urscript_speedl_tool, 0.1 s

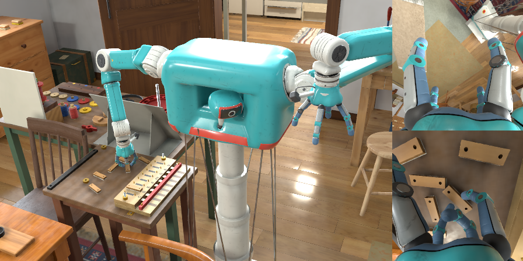R -378 1138 1686, -3 99 17, 20 17 -97, 71, tips 0 -102 103, 18 0 123, 0 -17 79, -18 0 123. L 298 603 1024, 0 100 -1, -90 0 44, 126, tips 0 73 123, 73 0 123, 0 -73 123, -73 0 123. Base. Camera 1162, -3 50 86, 100 6 0

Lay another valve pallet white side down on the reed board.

speedl(in_tool([-0.002, 0.005, 0.018, 0.00, 0.00, 0.00]), a=5) # right
rq_move(111) # right
set_thumb([0.000, 0.000, 0.000]) # right
set_index([0.000, 0.000, 0.000]) # right
set_middle([0.000, 0.000, 0.000]) # right
set_ring([0.000, 0.000, 0.000]) # right
speedl(in_tool([0.000, 0.000, 0.000, 0.00, 0.00, 0.00]), a=5) # left
rq_move(0) # left
set_thumb([0.000, 0.000, 0.000]) # left
set_index([0.000, 0.000, 0.000]) # left
set_middle([0.000, 0.000, 0.000]) # left
set_ring([0.000, 0.000, 0.000]) # left
set_base([0.000, 0.000, 0.00])
